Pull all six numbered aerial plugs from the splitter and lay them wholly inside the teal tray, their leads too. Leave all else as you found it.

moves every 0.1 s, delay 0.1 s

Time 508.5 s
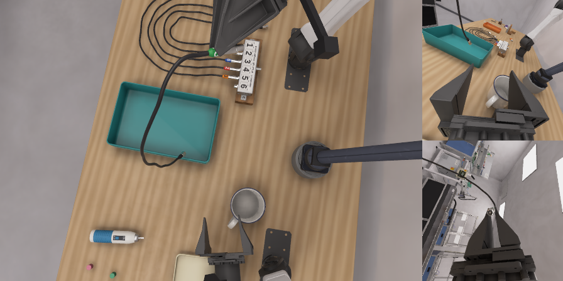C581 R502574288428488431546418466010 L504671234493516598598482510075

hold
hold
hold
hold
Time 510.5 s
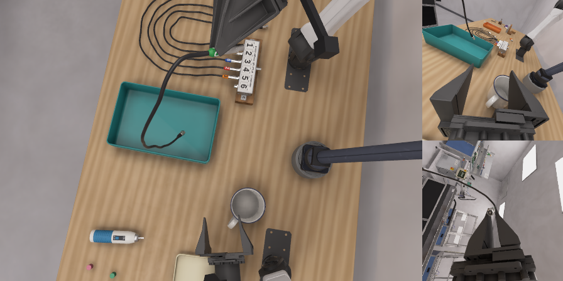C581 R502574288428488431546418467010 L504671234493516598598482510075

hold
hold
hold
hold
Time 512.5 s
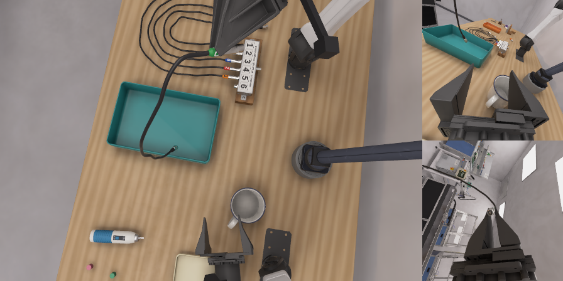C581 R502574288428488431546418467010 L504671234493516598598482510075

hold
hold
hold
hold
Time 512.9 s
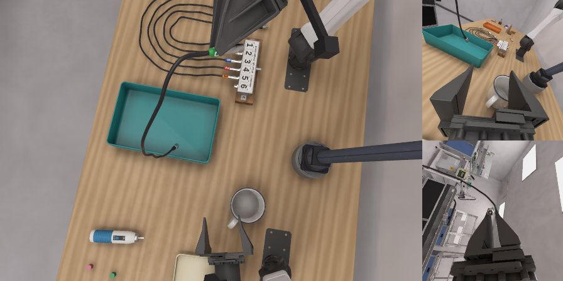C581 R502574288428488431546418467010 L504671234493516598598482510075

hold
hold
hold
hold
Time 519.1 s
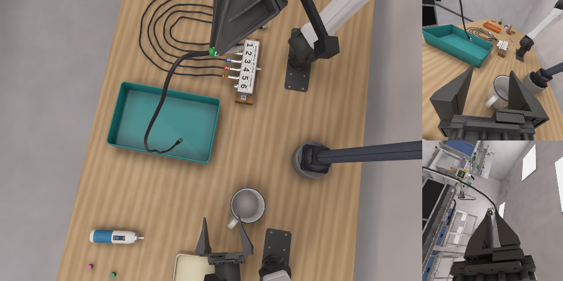C581 R502574288428488431546418467010 L504671234493516598598482510075

hold
hold
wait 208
R507495505497501499500
R514496512496503496500
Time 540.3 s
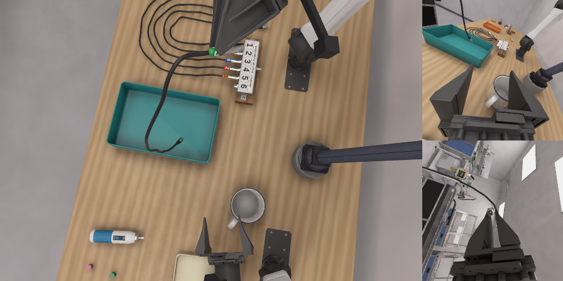C581 R502573288428487431546418467010 L504671234493516598598482510075

R526498524493507491500
R534504535492511484500
R537517542493515479500
R533533544496518475500
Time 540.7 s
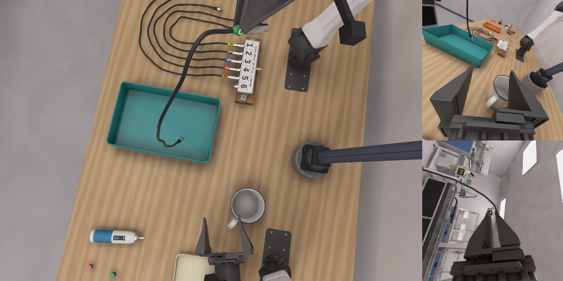C581 R510571294425486435541414470010 L504671234493516598598482510075

R517556536506520475500
R498577525516520478500
R480592515525519482500
R468598508532518487500
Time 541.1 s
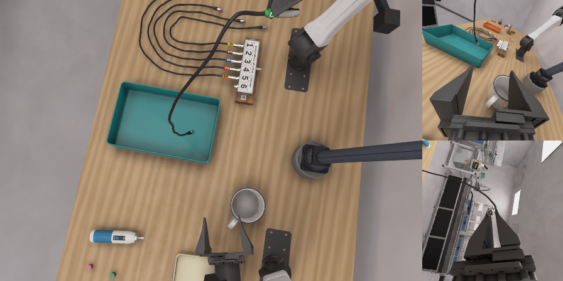C581 R517583302416503446520409464010 L504671234493516598598482510075

R463597504536516492500
R463593502537515496500
R463590500537515498500
R465585498535516501500
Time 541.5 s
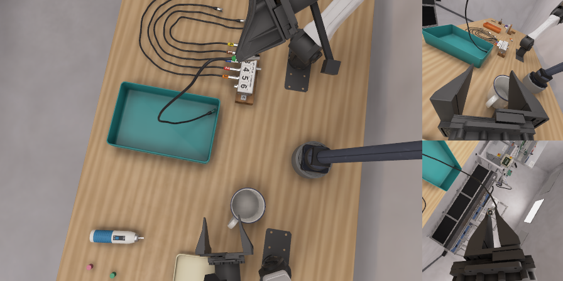C581 R510610301413528459504422437010 L504671234493516598598482510075

R470583497534517503500
R476580498533519505500
R479579497531519503500
R479576497528518499500
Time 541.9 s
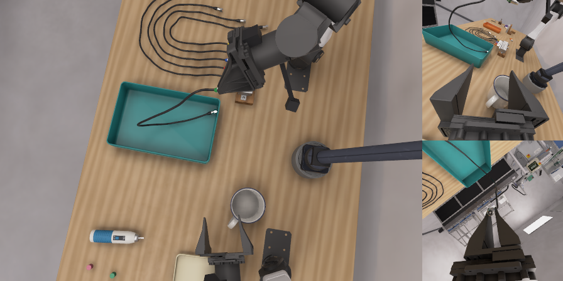C581 R503643297412544484493454412010 L504671234493516598598482510075

R478572499523515491500
R479567501516512482500
R482559503509508474500
R487551504503504467500
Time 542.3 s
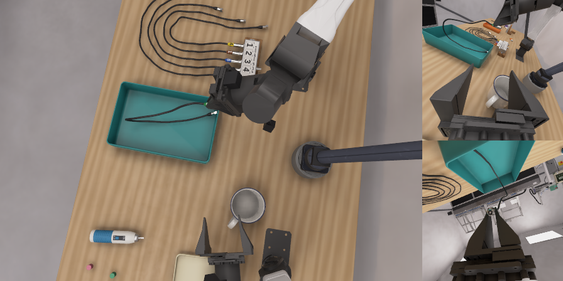C581 R496666296416554509477480405010 L504671234493516598598482510075

R493546503499501461500
R498543500497499458500
R503543499497497458500
R508543499498496461500
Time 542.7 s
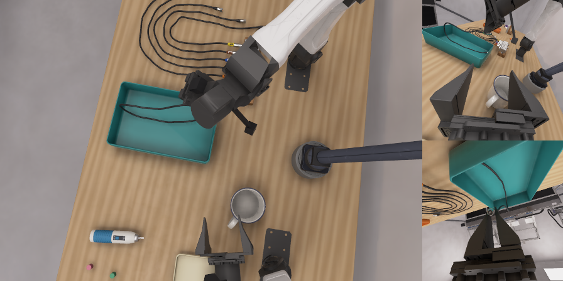C581 R489678297437576513467489406010 L504671234493516598598482510075

R511547500498496467500
R512549501499496475500
R510545500499496483500
R505536498
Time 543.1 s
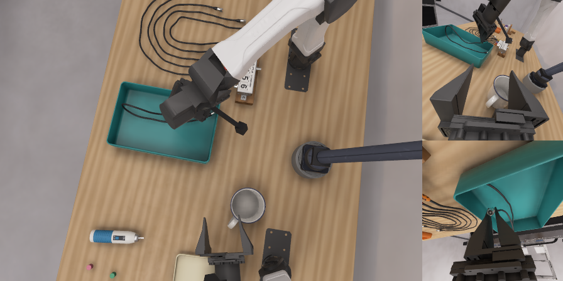C581 R489692298463592513466499406010 L504671234493516598598482510075

R500523496
hold
hold
hold
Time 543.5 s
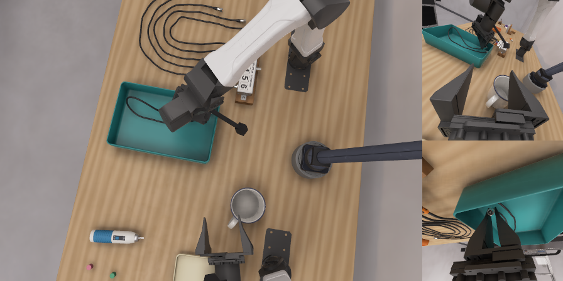C581 R491699298468594512468501405010 L504671234493516598598482510075

hold
R499502498
hold
hold
hold
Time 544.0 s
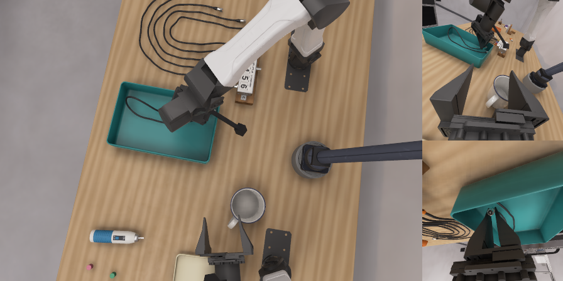C581 R490699298467594511468500405010 L504671234493516598598482510075

R500502498499500500512
hold
hold
hold
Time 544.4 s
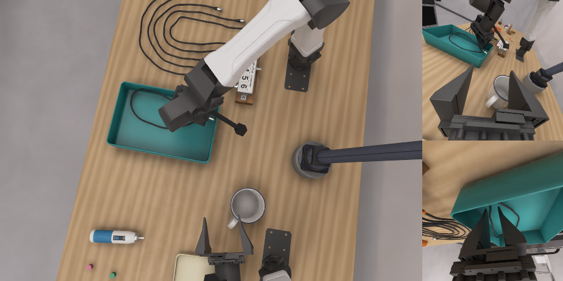C581 R490699297467594511468500405022 L504671234493516598598482510075

R499500499
R499494499499500501500
R498486499500500502500
R499469499500499506500
R501455502501499509500
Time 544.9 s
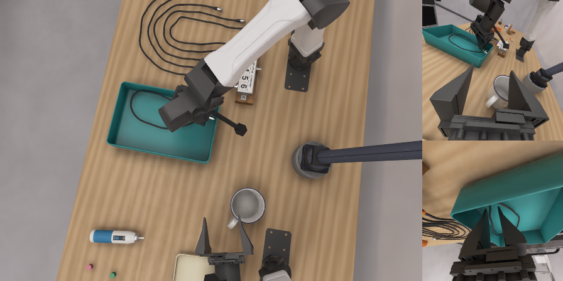C581 R490699297467594511468500405022 L504671234493516598598482510075

R511450514503498512500
R522455528504496513500
R536472546505494512500
R546489558506491510500
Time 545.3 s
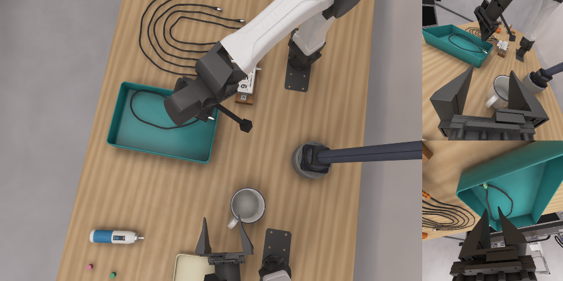C581 R491684298456589508470494405022 L504671234493516598598482510075

R546502560505489509500
R539509555504488510500
R527516544503489509500
R517522532502490508500
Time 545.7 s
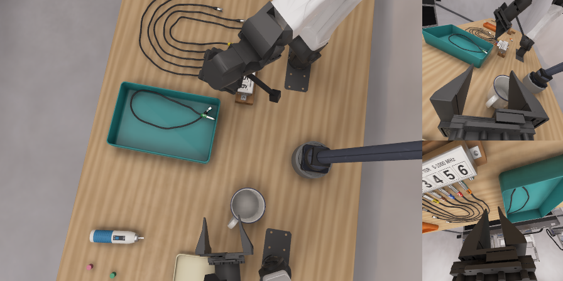C581 R506682316448585508477495403022 L504671234493516598598482510075

R506523518
R499521508500493504500
R494513500
hold
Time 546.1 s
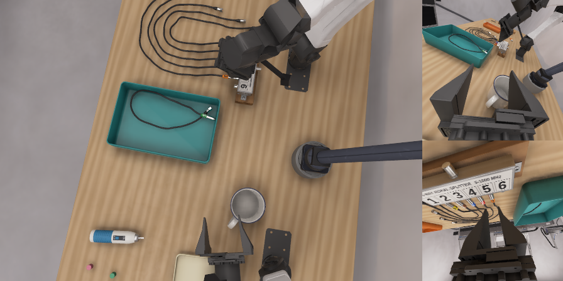C581 R512690326444582508483498402022 L504671234493516598598482510075

hold
hold
R495503497498498503500
R495508497
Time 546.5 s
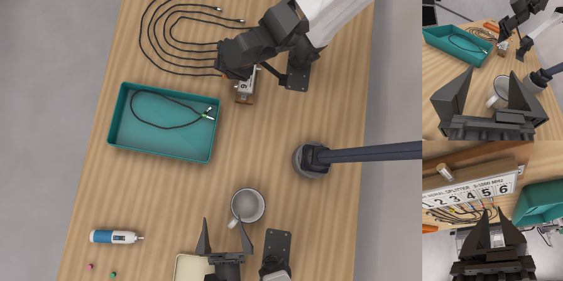C581 R511691326442581506485497401022 L504671234493516598598482510075

R494515497498499503500
R492519496
R491519497498499504500
R491515497
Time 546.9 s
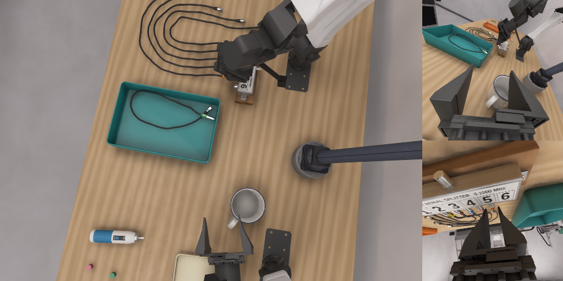C581 R511695326442581506485496401022 L504671234493516598598482510075

R491509496
R492503496498499503478
R493500496
R495499497499499502500
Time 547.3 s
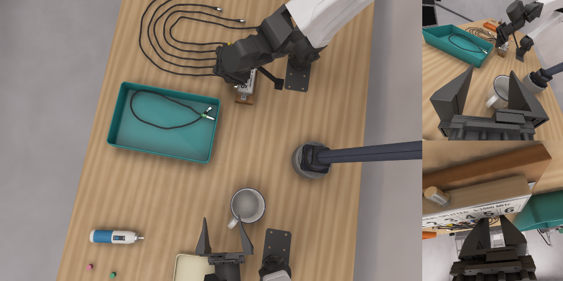C581 R510700326441580505485496401022 L504671234493516598598482510075

hold
R493497497499499503500
R480489498499502510500
R466480499499505517500
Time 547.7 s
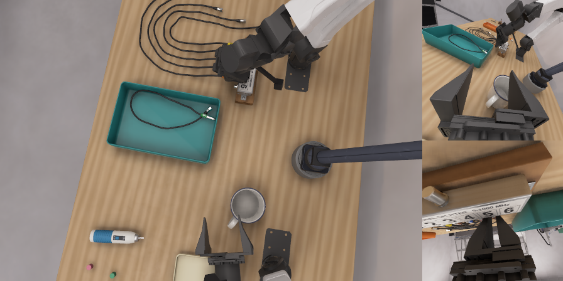C581 R510700326440580505486495401010 L504671234493516598598482510075

R456472499498507523500
R447464499498509529500
R440458500497510533500
R434453500497512536500
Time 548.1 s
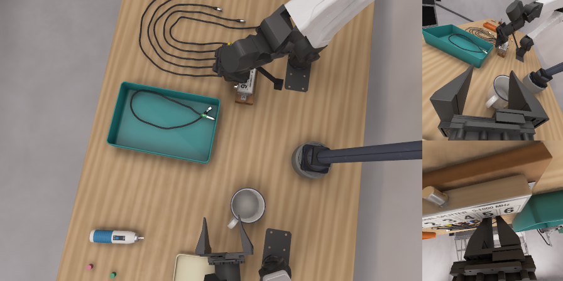C581 R509700326440580506485496401010 L504671234493516598598482510075

R430448501497513539500
R430446501496513539500
R454458501497510528500
R472471503498507518500
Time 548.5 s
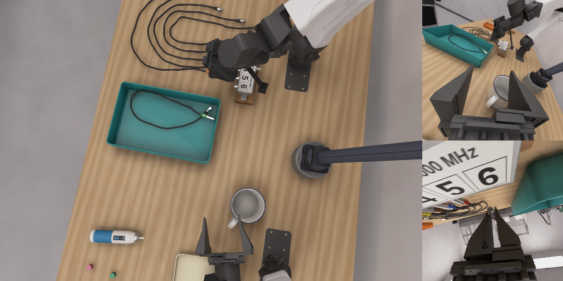C581 R495691326423563510478489403010 L504671234493516598598482510075

R482479502499505512500
hold
hold
hold
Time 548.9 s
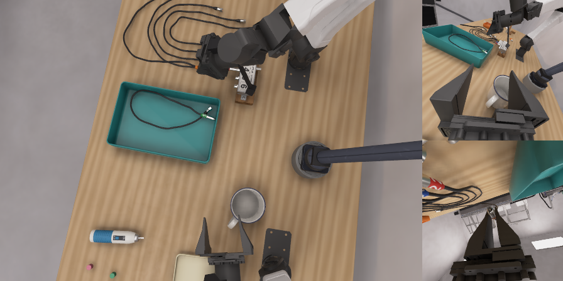C581 R490685327416552513475484404010 L504671234493516598598482510075

hold
hold
hold
hold
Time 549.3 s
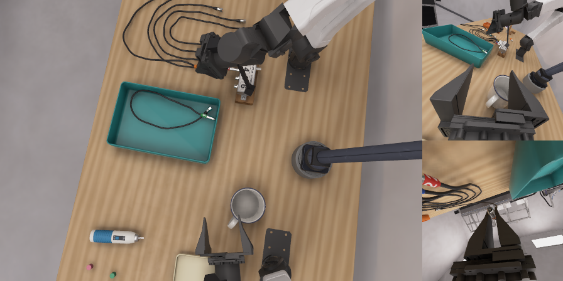C581 R489684327415551514474484405010 L504671234493516598598482510075

hold
hold
hold
hold
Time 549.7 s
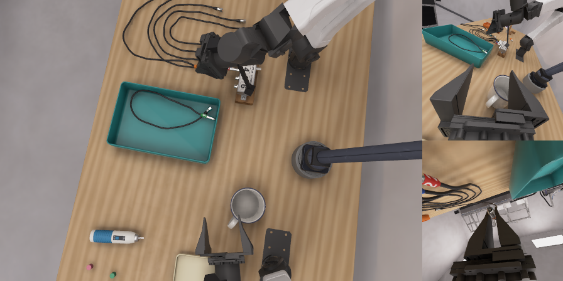C581 R489684327415551514474484405010 L504671234493516598598482510075

hold
hold
hold
hold
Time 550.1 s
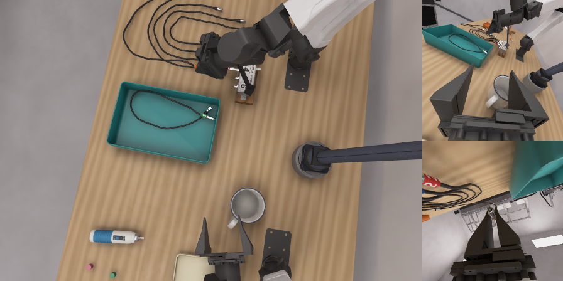C581 R489684327415551514474484405010 L504671234493516598598482510075

hold
hold
hold
hold
